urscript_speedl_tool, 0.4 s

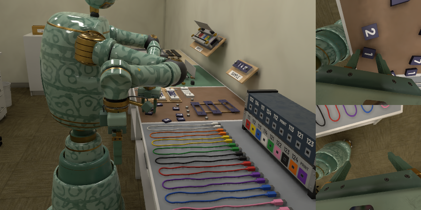R -102 398 718, 0 100 0, 15 0 -99, 110. L -30 534 1379, 0 100 0, 99 0 -17, 47. Base. Camera 557, 1 34 94, 100 -3 0

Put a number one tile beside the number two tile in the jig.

speedl(in_tool([0.000, 0.000, 0.000, 0.00, 0.00, 0.00]), a=5) # right
rq_move(0) # right
speedl(in_tool([0.000, 0.001, 0.011, 0.00, 0.00, 0.00]), a=5) # left
rq_move(146) # left
set_base([0.000, 0.000, 0.000])
